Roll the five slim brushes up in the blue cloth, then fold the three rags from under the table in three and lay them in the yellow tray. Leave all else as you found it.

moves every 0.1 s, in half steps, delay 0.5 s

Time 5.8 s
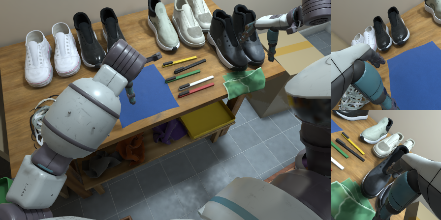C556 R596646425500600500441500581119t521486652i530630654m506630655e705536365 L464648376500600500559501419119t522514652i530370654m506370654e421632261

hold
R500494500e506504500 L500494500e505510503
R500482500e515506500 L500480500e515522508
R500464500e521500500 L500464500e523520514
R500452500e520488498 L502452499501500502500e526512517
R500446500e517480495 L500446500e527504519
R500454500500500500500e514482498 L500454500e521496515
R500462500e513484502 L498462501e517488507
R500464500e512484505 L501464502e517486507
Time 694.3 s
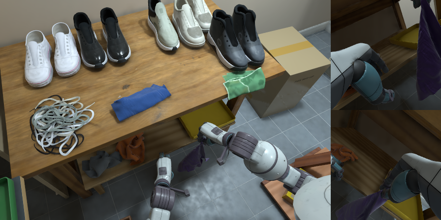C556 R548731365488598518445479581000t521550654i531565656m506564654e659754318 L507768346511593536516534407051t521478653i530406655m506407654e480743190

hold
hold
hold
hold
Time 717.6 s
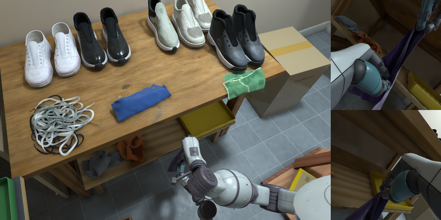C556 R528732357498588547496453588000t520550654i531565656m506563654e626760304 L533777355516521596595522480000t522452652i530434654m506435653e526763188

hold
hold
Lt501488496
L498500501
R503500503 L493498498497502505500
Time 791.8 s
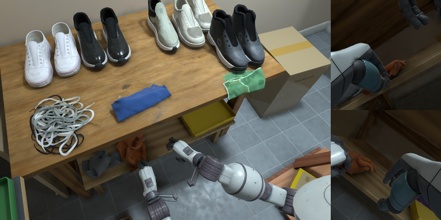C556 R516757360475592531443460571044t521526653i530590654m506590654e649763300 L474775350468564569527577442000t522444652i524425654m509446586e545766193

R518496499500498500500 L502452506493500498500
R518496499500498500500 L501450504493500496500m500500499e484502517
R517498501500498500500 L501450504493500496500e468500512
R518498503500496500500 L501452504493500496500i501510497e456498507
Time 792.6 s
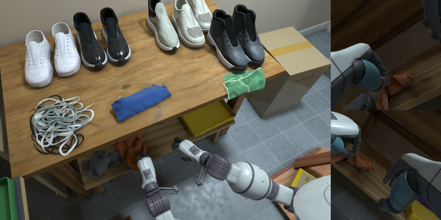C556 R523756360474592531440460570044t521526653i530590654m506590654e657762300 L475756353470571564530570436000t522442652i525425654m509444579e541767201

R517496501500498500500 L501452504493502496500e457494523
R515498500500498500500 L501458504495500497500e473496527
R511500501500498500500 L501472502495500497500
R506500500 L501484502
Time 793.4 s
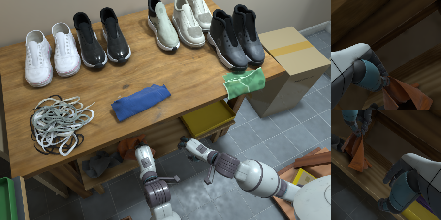C556 R530754361473591530438459567044t521526653i530590654m506590654e665760302 L476737354474578557532563429000t522442652i524425654m509444579e523765206

hold
R500498500
hold
hold
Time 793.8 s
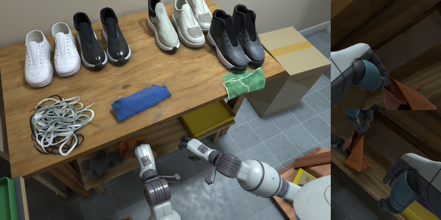C556 R531754361473591530438459567044t521526653i530590654m506590654e666760302 L476735354474579556533562428000t522442652i524425654m509444579e522765208

hold
hold
hold
Re507494517
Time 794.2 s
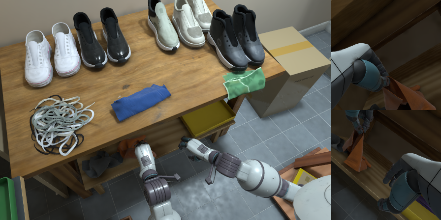C556 R531754361473591530438459567044t521526653i530590654m506590654e666760302 L476735354474579556533562428000t522442652i524425654m509444579e522765208

Re518482540
R500500500e524470560
Re524466566
Re521464565
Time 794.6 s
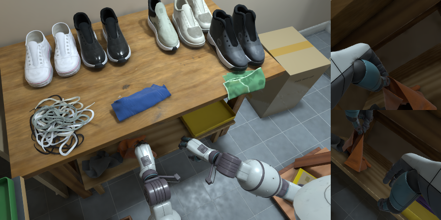C556 R531754361473591530438459567044t521526653i530590654m506590654e666760302 L476735354474579556533562428000t522442652i524425654m509444579e522765208

R500500500e521462563
Re518460561
Re514460562
Re512464555
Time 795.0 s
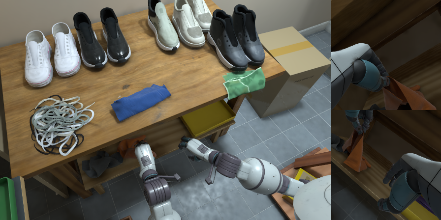C556 R531754361473591530438459567044t521526653i530590654m506590654e669757309 L476735354474579556533562428000t522442652i524425654m509444579e522765208

R502500499499504504500e511482522 L502498501499500502500
R506502498501510510500e509506487 L507496502497502505500
R510504499502516514500 L513496502496502507500
R510506499503522518500 L516496504497502509500
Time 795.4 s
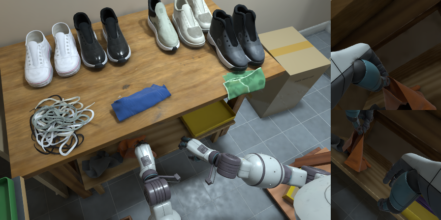C556 R531754360473591530438459567044t521526653i530590654m506590654e673749322 L476735354474579556533562428000t522442652i524425654m509444579e522765208

R510504499504524520500 L518494505495504512500
R511506497504524520500 L518494505495504512500
R510504499504524520500 L518496505495504510500
R510506499504524520500e494528443 L516496504495504510500
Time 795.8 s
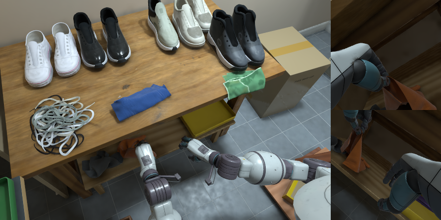C556 R531754361471590532442457569044t521526653i530590654m506590654e675745327 L476735354473579555531562428000t522442652i524425654m509444579e521765208

R510506499504524520500e492524446 L516496504495504512500
R510506499504524520500 L518496505495504512500
R510506499503524518500 L518496505495504512500
R510506497503524518500 L518496503495504510500
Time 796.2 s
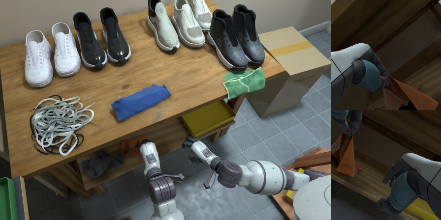C556 R534755361463584539463448577044t521526653i530590654m506590654e676754312 L480734355468578553524561425000t522442652i524425654m509444579e521765209

R508506498504524520500 L516496504495502510500
R508506498504526520500e476520449 L516494506495504510500
R505506496504526520500 L518496505495504512500
R503506495503524518500 L516496504495504512500
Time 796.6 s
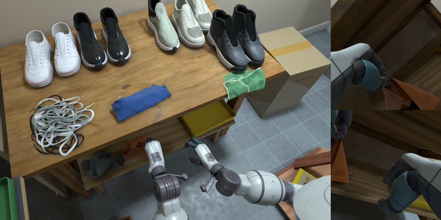C556 R536756361459578547482443580044t521526653i530590654m506590654e675758303 L483733356463577552517560422000t522442652i524425654m509444579e520765210

R503508497503524518500 L518496503495504510500
R501506498504522520500 L518494503495504510500
R501508496502518522500 L518496505495504510500
R501508496501512525500e488506474 L516496506495504512500
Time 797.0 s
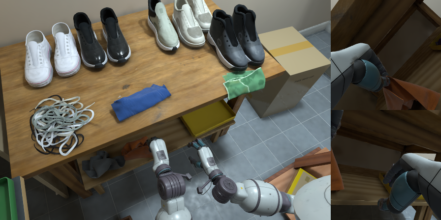C556 R538757361458570557508440580044t521526653i530590654m506590654e669764289 L487732357457576550510558419000t522442652i524425654m509444579e518765211

R500510494502506527500e501502483 L516496506495502512500
R496510495500502529500e507500488 L518496505495504510500
R496512493500500529500e507500488 L518496503495504510500
R493512492500500529500e508500491 L516496504495504512500
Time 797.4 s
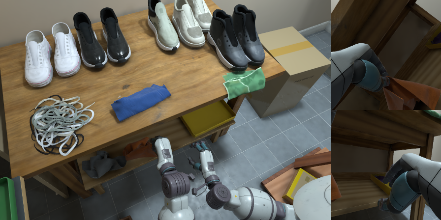C556 R538758360458563566529441575044t521526653i530590654m506590654e663766279 L491731357453574548503556417000t522442652i524425654m509444579e517764212

R491512490498498530500e507498508 L518496505495504512500
R489512491499498532500e506496513 L516496506495504510500
R489512491501500531500e503496518 L518496503495504510500
R487512491501500531500e500498513 L516496504495502512500
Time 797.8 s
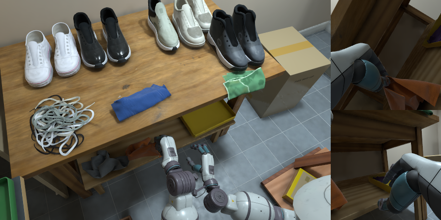C556 R538759360450554568542447574044t521526653i530590654m506590654e663767277 L494730358448572547497553415000t522442652i524425654m509444579e516764214

R487512491501498531500e495500506 L518496503495502512500
R487512491500498529500e495500512 L516496506495504510500
R491510492499500523500e496500514 L514496504496504507500
R495508497498500515500e495500506 L509498503497502505500
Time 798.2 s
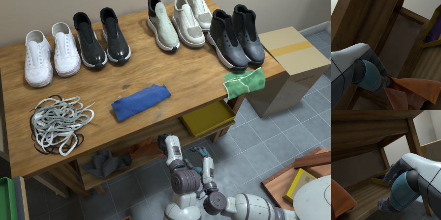C556 R535761358439542567553458574044t521526653i530590654m506590654e665766277 L497729359444569546491550414000t522442652i524425654m509444579e515764215

R495504497
R498500499501500502500
hold
hold
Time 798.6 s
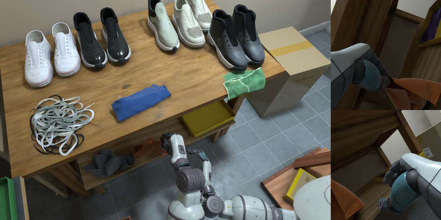C556 R532763356430524567561471574044t521526653i530590654m506590654e664766280 L501728360438565544484545412000t522442651i524425654m509444579e514764218

hold
hold
hold
hold
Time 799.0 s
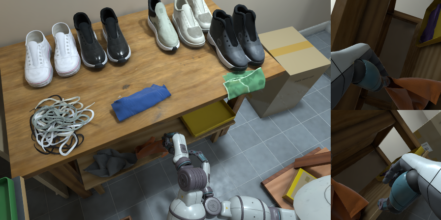C556 R531764355429521567562475574044t521526653i530590654m506590654e664766280 L501728360438564544483544412000t521442651i524425654m509444579e514764218

hold
hold
hold
hold
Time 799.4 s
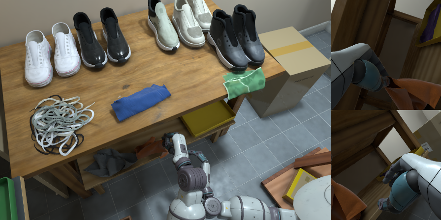C556 R531764355429521567563474574044t521526653i530590654m506590654e664766280 L501728360438565544483544412000t521442651i524425654m509444579e514764218

hold
hold
hold
hold
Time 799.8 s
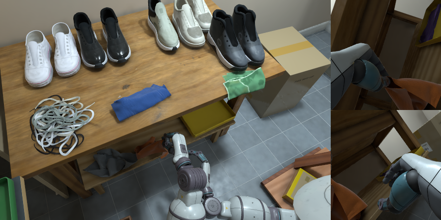C556 R531764355429521567563474574044t521526653i530590654m506590654e664766280 L501728360438565544483544412000t521442651i524425654m509444579e514764218

hold
Le476492497
Le444482496
Le428474496
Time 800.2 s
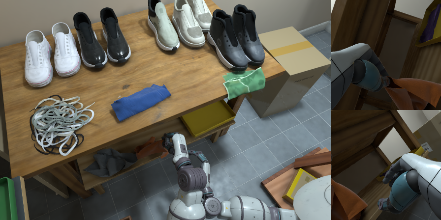C556 R531764355429521567562474574044t521526653i530590654m506590654e664766280 L501728360438565544483544412000t521442651i524425654m509444579e514764218

Le425470500
Le425468500
Le425464501
Le428462503
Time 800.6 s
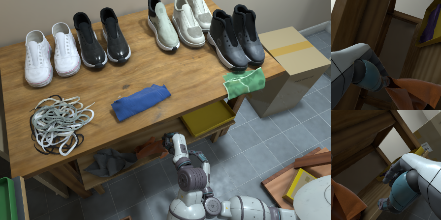C556 R531764355429521567563474574044t521526653i530590654m506590654e664766280 L502728360438565544483544412000t521442651i524425654m509444579e512763218

Le449472503
hold
L500500500
hold
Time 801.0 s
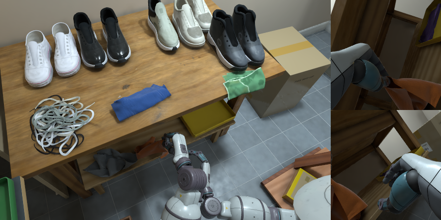C556 R531764355429521567563474574044t521526653i530590654m506590654e664766280 L501728360437564544483544412000t521442651i524425654m509444579e493755218

hold
hold
hold
hold
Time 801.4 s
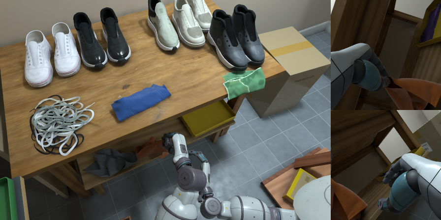C556 R531764355429521567563474574044t521526653i530590654m506590654e664766280 L501728360438564544483544412000t521442651i524425654m509444579e487752219

R498500501501500502500t500496500i500504500m500503500 L500500500501498496500
R496498499501502504500t500493500i500507500m500507500 L500498500503494489500
R494494500503504503500t500490500i500509500m500509500 L501498502507490483500
R494492500506504505500t500493500 L499496502508488479500
R492492500506506505500i500504500 L499496502508488477500
R491492498504506505500 L499496502508486477500
R491492498504506505500 L501498502510486476500e536518510
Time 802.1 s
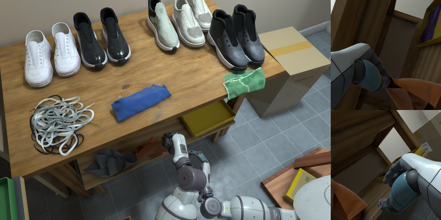C556 R531764355429520567563475574048t521524653i530592654m506592654e663766280 L501728360439566544485545412000t522442651i524425654m509444579e488753219

R494492500504506505500 L501498502510486476500
R492492500504504505500 L501498502508488477500
R492492500506504505500 L499498502508488477500
R492492500506506505500 L499496502508486477500
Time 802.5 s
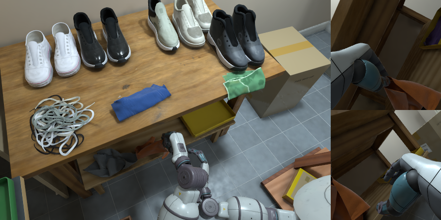C556 R530762355431516570566474571063t521516653i530599654m506600654e660767279 L501728361445572543498550414000t522442652i524425654m509444579e494756220

R492494500504506505500 L499498502508486477500
R492492500504506505500 L501498502508488477500
R494494500504506505500 L500498500510488476500
R494494500504506505500 L500498500510486476500
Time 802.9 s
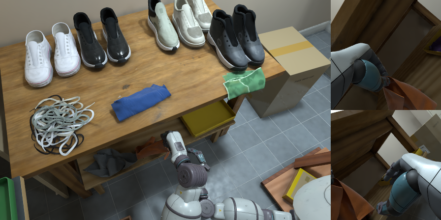C556 R528760355433511574570475567064t521516653i530600654m506600654e655767278 L502727361456579543518554418000t522442652i524425654m509444579e504760223

R491492498506504505500 L499498502508486479500
R494494500503504503500e488498514 L499498502506490484500
R496496501e492496523 L498500501505494488500
L500500500502496493500
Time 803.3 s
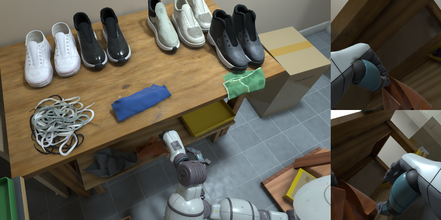C556 R527758356436506577574475563064t521516653i530600654m506600654e651768278 L502727361467584544535554423000t522442652i524425654m509444579e513763225

R498500501500500500500
hold
hold
hold
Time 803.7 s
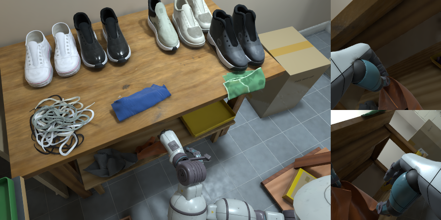C556 R525757356438502579576476560064t521516653i530600654m506600654e648768278 L502727362475585546548552429000t522442652i524425654m509444579e520765227

hold
hold
hold
hold
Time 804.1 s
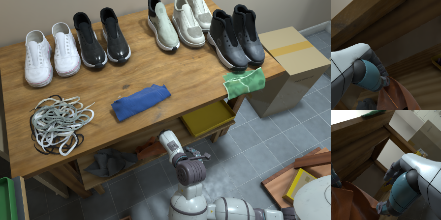C556 R525757356439502579576476560064t521516653i530600654m506600654e648767280 L502727362477586546551551431000t522442652i524425654m509444579e522765228

hold
hold
R496496495
R491490492498500499500
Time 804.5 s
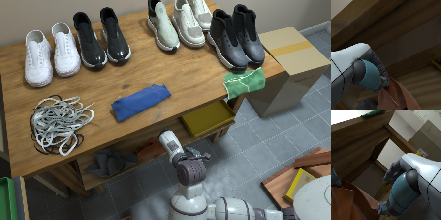C556 R525757356439502579576476560064t521516653i530600654m506600654e648767280 L502727362477586546551551431000t522442652i524425654m509444579e522765228

R487488491497500497500
R490492495497500497500
hold
hold
hold
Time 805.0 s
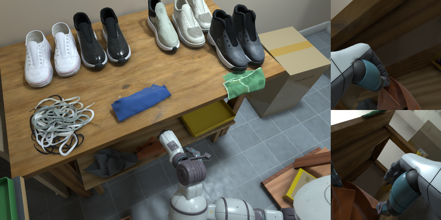C556 R524756355439502579576476560064t521516653i530600654m506600654e647767280 L502727362477586546551551430000t522442652i524425654m509444579e522765228

hold
R496496501502494499500
R491492505502488499500
R484488509502482499500
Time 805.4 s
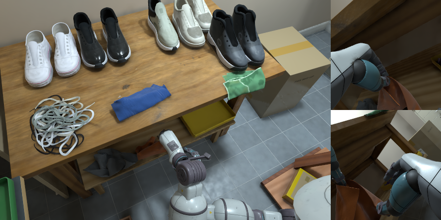C556 R523755354439505579576476560064t521516653i530600654m506600654e646768279 L502727362477586546551551430000t522442652i524425654m509444579e522765228

R481486512502478499500
R481486520502484499500
R485490525499492498500e498496530
R487496527497496497500e493496525
R492498529497498497500
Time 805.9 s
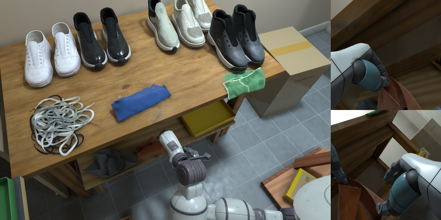C556 R521754355434504575572475564064t521516653i530600654m506600654e648767282 L502727362477586546551551430000t522442652i524425654m509444579e522765228

R497498524
R498500515499500498500
R498500509
hold
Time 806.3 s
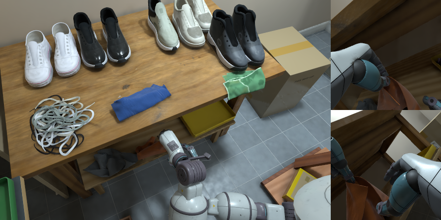C556 R517751358428504569566474571064t521516653i530600654m506600654e649766287 L502727362477586546551551430000t522442652i524425654m509444579e522765228

hold
hold
hold
hold
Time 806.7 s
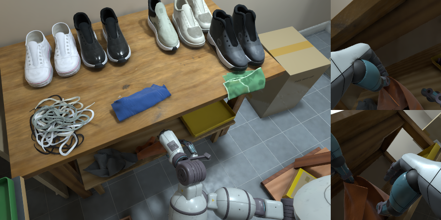C556 R516751363427507568565474572064t521516653i530600654m506600654e649766290 L502727362477586546551551430000t522442652i524425654m509444579e522765228

R499500498t500502500i500499500
R497500497t500506500i500496500m500496500
R496500495498500501500i500495500m500495500
Rt500505500i500495500
R499500496498502499500t500504500i500495500m500495500
R499500496498502499500i500495500m500495500
R499498496t500503500i500495500m500495500
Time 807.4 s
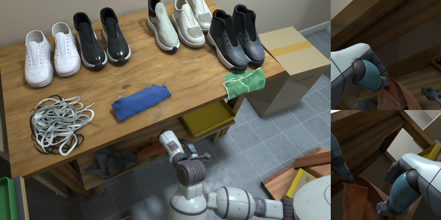C556 R516751363427507568565474572063t521517653i530600654m506600654e649766290 L502727362477586546551551430000t522442652i524425654m509444579e522765228

R501498498498502501500t500503500i500496500m500495500
R501498498496502501500t500504500i500496500m500496500
R501498496496502499500t500504500i500496500m500496500
Rt500504500i500496500m500496500
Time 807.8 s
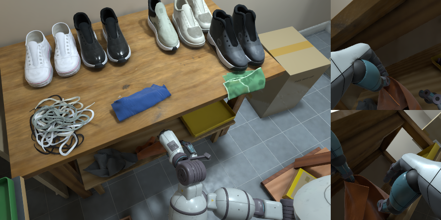C556 R516751363428508569565475571050t521523653i530593654m506593654e648766289 L502727362477586546551551430000t522442652i524425654m509444579e522765228

R501498498498502501500t500504500i500496500m500496500
R499498498498502501500t500504500i500496500m500496500
R499498496496502499500t500504500i500496500m500496500
R499498496t500504500i500496500m500496500
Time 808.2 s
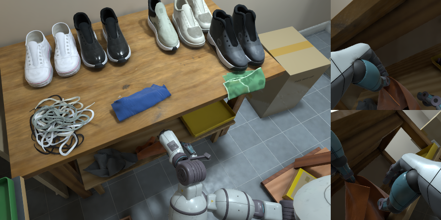C556 R516751362429510569566477571039t521527653i530587654m506587654e647766288 L502727362477586546551551430000t522442652i524425654m509444579e522765228

Rt500504500i500496500m500496500
Rt500504500i500496500m500496500
R500498500t500505500i500496500m500496500
Rt500505500i500495500m500496500
